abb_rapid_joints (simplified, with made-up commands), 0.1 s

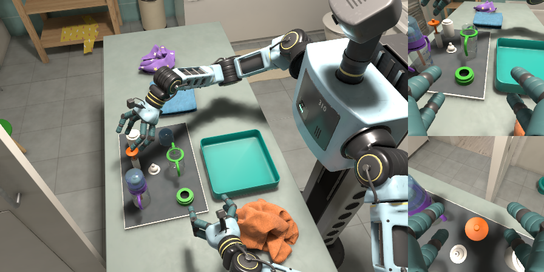R joints 45 31 -33 98 -137 71 -80, 642 -141 173, 66 33 -67, 44 -90 0, 72, tips 19 -44 131, 19 44 131, -19 43 131, -19 -44 131. L joints 23 65 -32 108 -52 55 -162, 453 146 151, 13 -92 -37, -99 -14 0, 80, tips 19 48 131, 19 -48 131, -19 -48 131, -19 48 131. Torso joints 681. Base. Camera 542 536 937, -13 -63 -76, -98 22 -2
T_ROB_R: MoveAbsJ [44.8,30.6,-32.6,97.6,-137.1,71.3,-80.2], v10, fine, tool0;
T_ROB_R: g_MoveTo 72.0;
T_ROB_R: Set_thumb [18.6,-44.2,131.4];
T_ROB_R: Set_index [18.6,44.0,131.0];
T_ROB_R: Set_middle [-18.6,43.5,130.8];
T_ROB_R: Set_ring [-18.6,-43.6,131.1];
T_ROB_L: MoveAbsJ [23.1,64.6,-31.8,108.5,-52.3,55.5,-162.2], v10, fine, tool0;
T_ROB_L: g_MoveTo 80.2;
T_ROB_L: Set_thumb [18.6,48.3,131.3];
T_ROB_L: Set_index [18.6,-48.1,131.3];
T_ROB_L: Set_middle [-18.6,-48.1,131.3];
T_ROB_L: Set_ring [-18.6,48.1,131.3];
Set_torso [680.8];
Set_base [0.0,0.0,0.0];

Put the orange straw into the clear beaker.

T_ROB_R: MoveAbsJ [44.7,30.2,-32.6,97.4,-138.2,71.1,-79.7], v20, fine, tool0;
T_ROB_R: g_MoveTo 72.3;
T_ROB_R: Set_thumb [18.6,-43.9,131.4];
T_ROB_R: Set_index [18.6,43.8,131.0];
T_ROB_R: Set_middle [-18.6,43.8,130.8];
T_ROB_R: Set_ring [-18.6,-43.6,131.0];
T_ROB_L: MoveAbsJ [23.1,64.5,-31.8,108.4,-52.2,55.5,-162.3], v10, fine, tool0;
T_ROB_L: g_MoveTo 80.3;
T_ROB_L: Set_thumb [18.6,48.8,131.4];
T_ROB_L: Set_index [18.6,-48.8,131.5];
T_ROB_L: Set_middle [-18.6,-48.8,131.5];
T_ROB_L: Set_ring [-18.6,48.7,131.6];
Set_base [-0.1,0.1,0.0];
